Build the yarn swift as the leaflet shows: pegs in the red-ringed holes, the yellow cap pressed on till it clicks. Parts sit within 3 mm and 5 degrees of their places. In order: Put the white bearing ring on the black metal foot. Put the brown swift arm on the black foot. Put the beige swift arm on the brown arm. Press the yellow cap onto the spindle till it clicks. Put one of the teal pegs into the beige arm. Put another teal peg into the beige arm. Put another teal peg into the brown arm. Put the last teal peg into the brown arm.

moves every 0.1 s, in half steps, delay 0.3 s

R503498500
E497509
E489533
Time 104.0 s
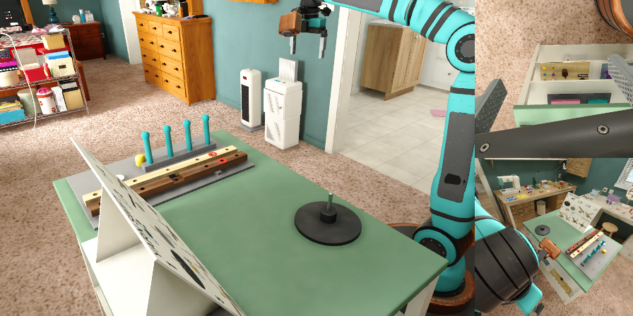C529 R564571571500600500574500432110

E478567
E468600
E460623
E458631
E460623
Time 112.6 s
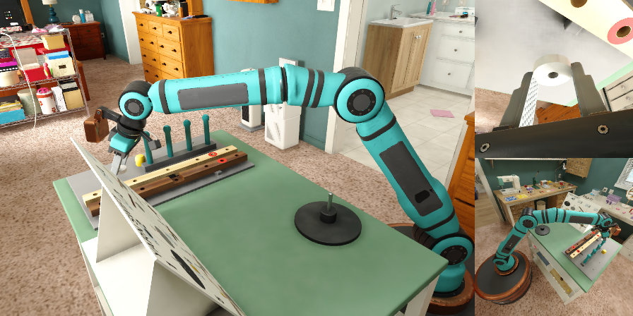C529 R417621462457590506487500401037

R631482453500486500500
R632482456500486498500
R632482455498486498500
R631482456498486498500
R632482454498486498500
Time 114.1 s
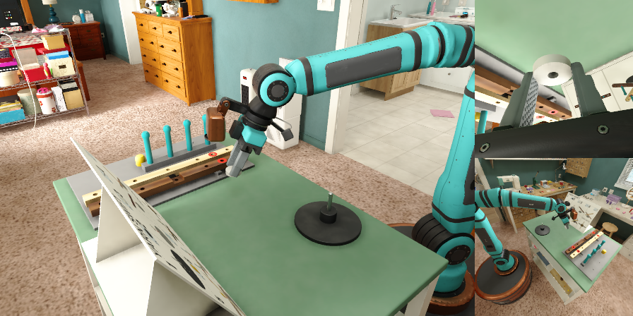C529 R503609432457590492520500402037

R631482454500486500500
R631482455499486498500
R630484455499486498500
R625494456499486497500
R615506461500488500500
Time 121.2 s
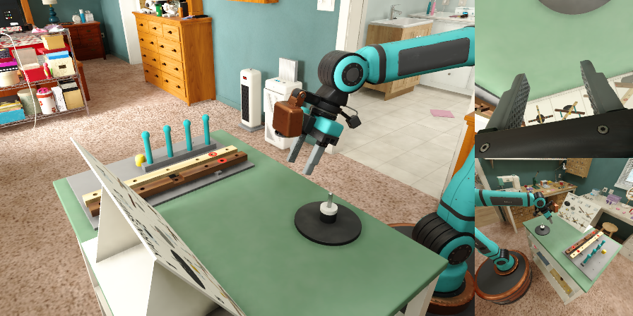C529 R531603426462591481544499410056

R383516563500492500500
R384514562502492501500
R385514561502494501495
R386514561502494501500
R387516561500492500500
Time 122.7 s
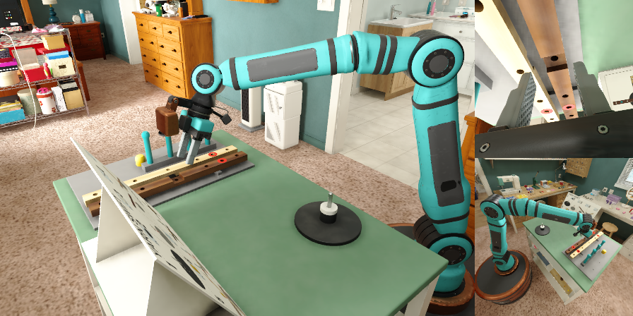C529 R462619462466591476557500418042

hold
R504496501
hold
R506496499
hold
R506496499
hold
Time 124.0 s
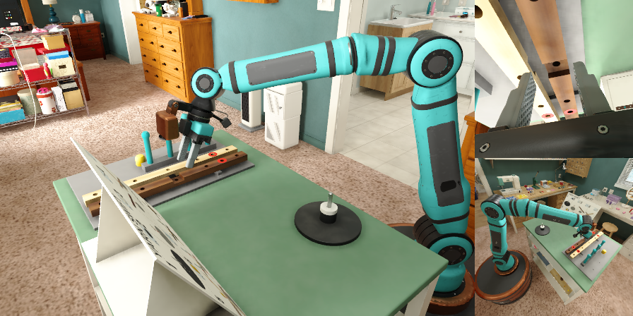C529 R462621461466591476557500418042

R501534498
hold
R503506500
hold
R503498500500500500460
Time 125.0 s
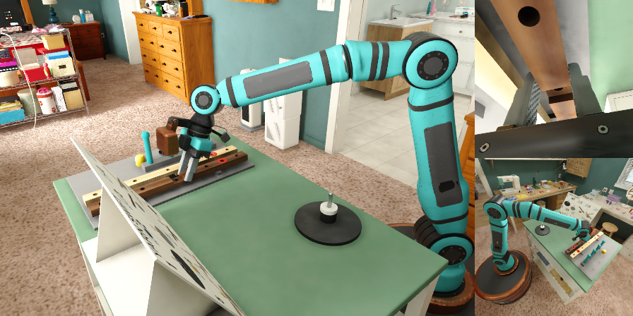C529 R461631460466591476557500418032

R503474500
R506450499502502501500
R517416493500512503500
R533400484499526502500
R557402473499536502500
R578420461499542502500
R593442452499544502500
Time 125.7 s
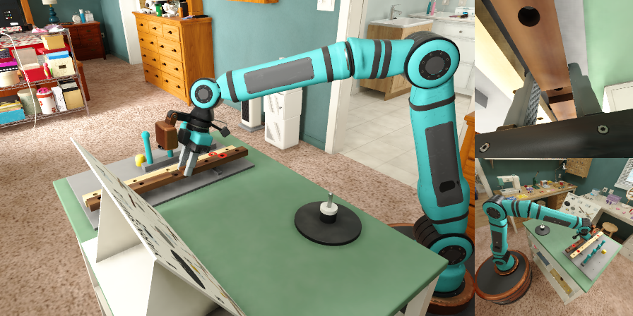C529 R463622460465591478554500416032

R602456447499544502500
R606470446500544500500
R608478447500544500500
R609482445500546500500
R610484444500546500500
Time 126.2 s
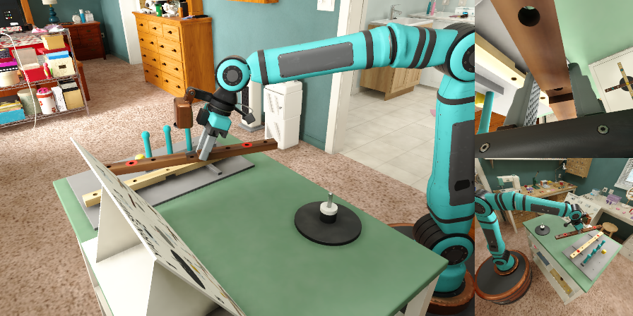C529 R478608451459591489527500404032

R609484444498544500500
R609486444498544500500
R610484446498544500500
R611484444500546500500
R612484445500544500500
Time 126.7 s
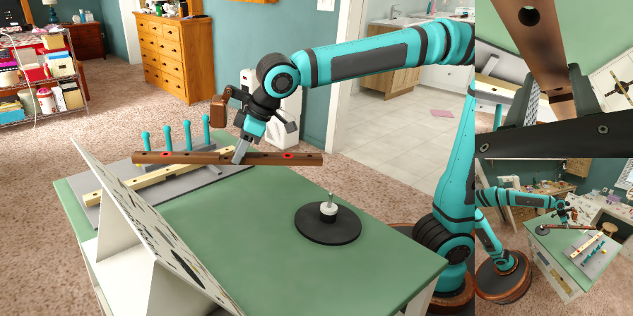C529 R502605439458591504491500400032

R612486442499544498500
R611486444499544498500
R610486443499546498500
R611490444499546498500
R612498445499544498500
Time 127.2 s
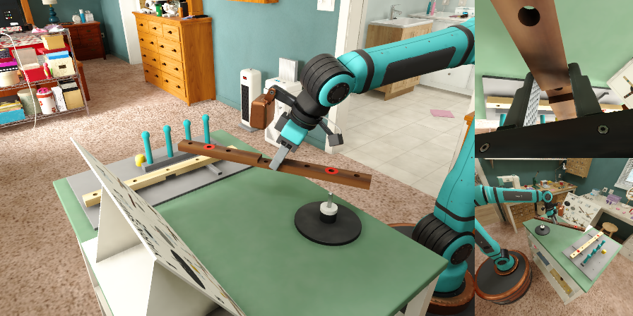C529 R526602427461591518457499410032

R606516448499544498500
R595534453499540499500
R565548468499530499500
R536548483500516497500
R514534495500506497500
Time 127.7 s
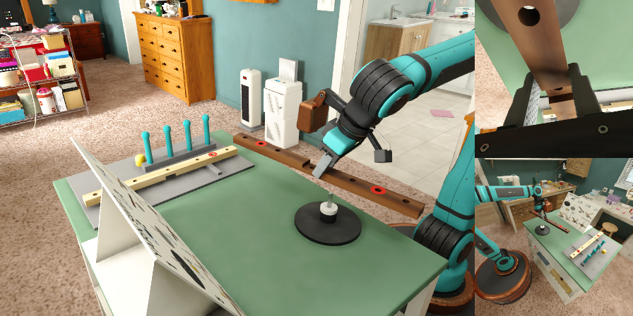C529 R550602414470591530428499430032

hold
R503502500
hold
hold
hold
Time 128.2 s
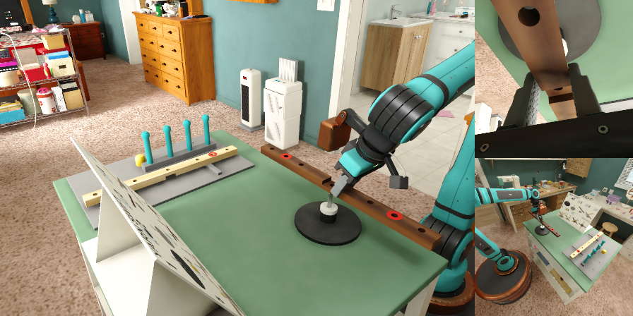C529 R559610410475591533419499441032

hold
R499498502
hold
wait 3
R500500503
R500506503502502501500
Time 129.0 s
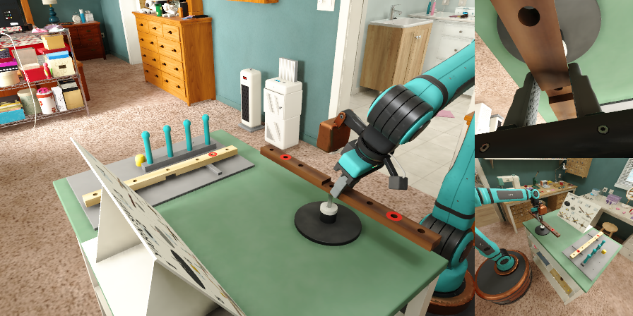C529 R558611410475591533419499441032

R500510503
R502510501
R502510501500500500500
R502510501
R502512501
R502512501
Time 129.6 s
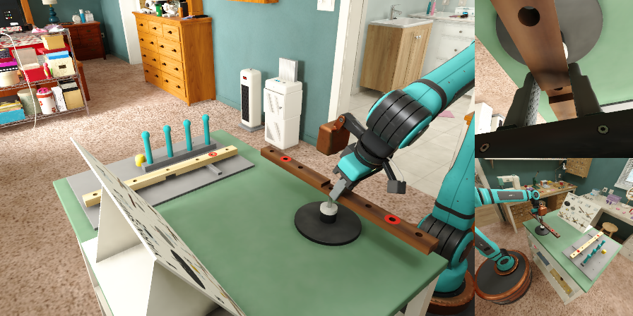C529 R558613410475591534419500442032

R502512501
R502510501
R502512501
R502510501
R502510501
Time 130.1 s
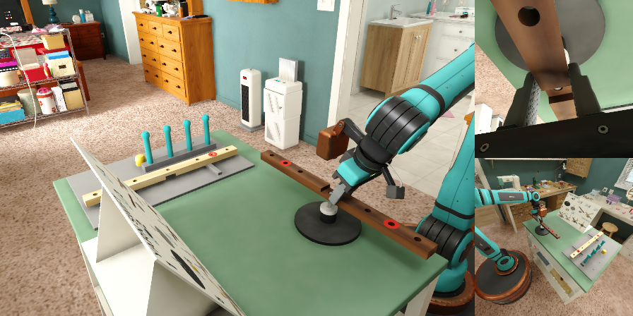C529 R558616410475591534419500442032

R502510501
R502512501
R502512501
R502510501
R502510501
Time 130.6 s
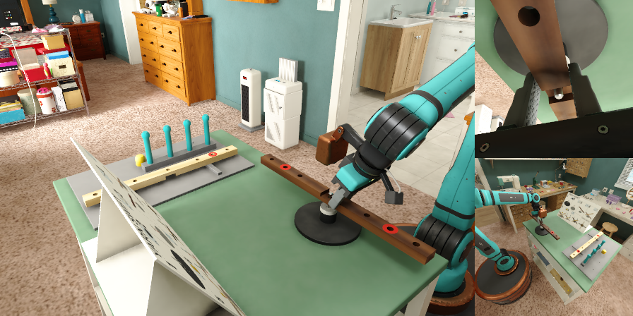C529 R558619410475591534419500442032

R502510501
R502512501
R502508501
R502504501
hold
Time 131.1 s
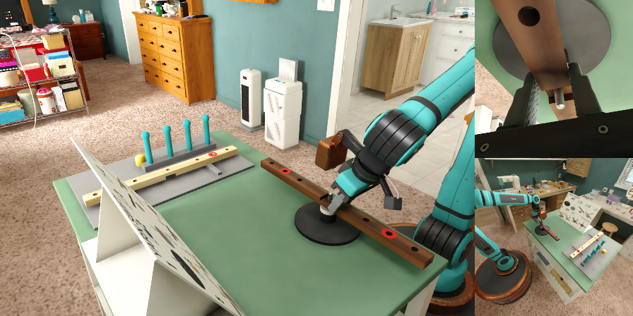C529 R558623410475591534419500442032

hold
R502500501498500499524
hold
hold
hold
hold
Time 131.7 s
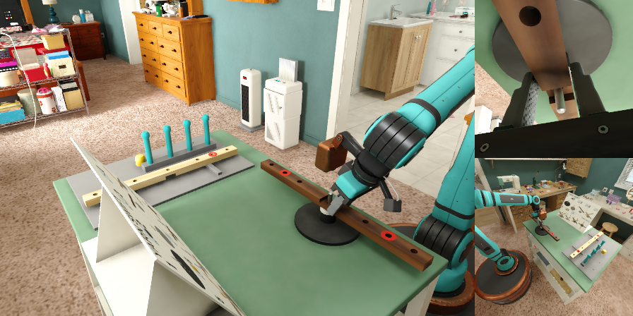C529 R558623410475591534419500442047

hold
R499476502500498500500
R495452504500494500500
R481422513502480501500
R459408525502468501500
R434412542500458500500
R411430555500456500497
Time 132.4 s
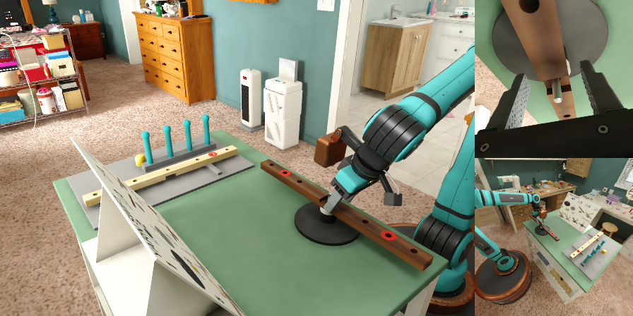C529 R557617411474591532421500438056

R398456564500454500500
R390474568500454503500
R388490571500454503500
R387500572500456504500
R388506571502456504500
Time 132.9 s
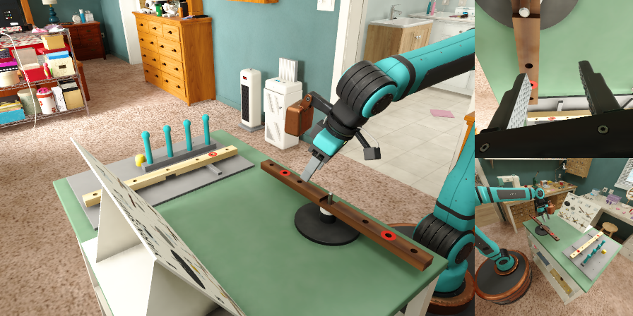C529 R540603421467591523443500418053

R389510570501454502500
R390512571501454502500
R389516570501454502497
R388514571500456502497
R389514570500454502500
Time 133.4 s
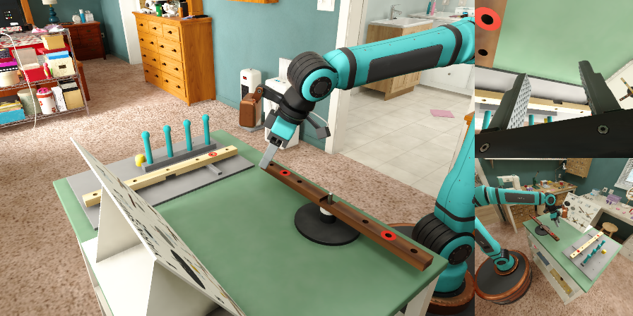C529 R513604437460591509479500402053

R391514570500454502500
R392514568500454502500
R393514568500456502500
R393514567500456502500
R393514569500456502500
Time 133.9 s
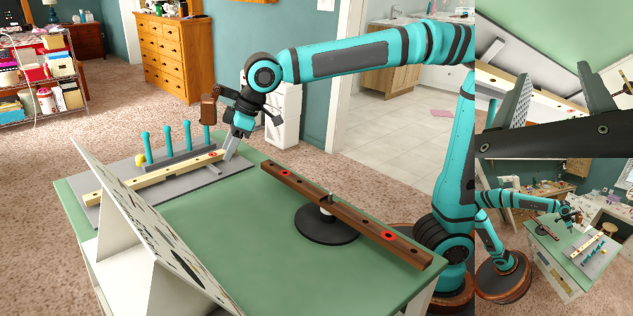C529 R490607451459591496511500401050

R395514568499456502500
R402524564499456502500
R416534557501460503500
R444542538502472501500
R471542520
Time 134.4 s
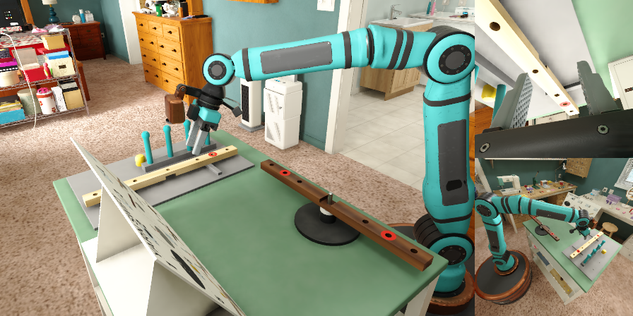C529 R466611466463591482544500410050

R492528504500496500500
hold
hold
hold
hold
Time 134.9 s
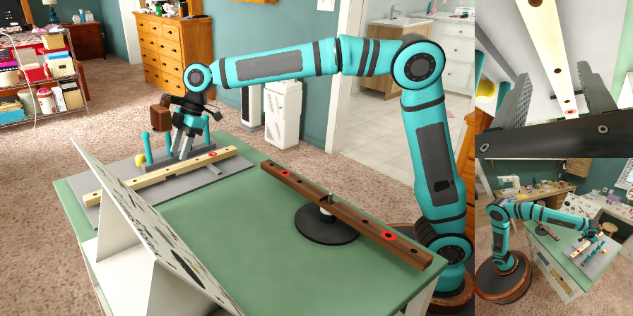C529 R456620473466591476557500418050

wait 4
R500510497
R497524493
R497540493
R498544496
R501540498
R503532500
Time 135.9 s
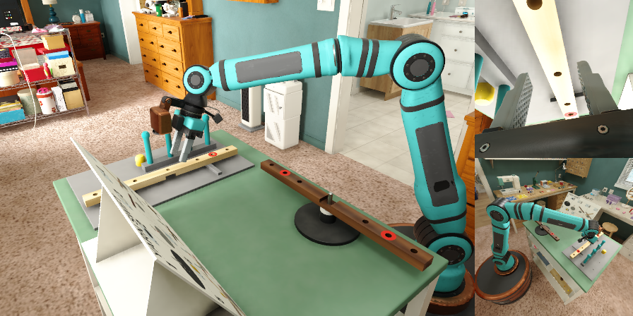C529 R456622472466591476557500418050

R503518500
hold
hold
R502496501499500502460
R502496501499500502460
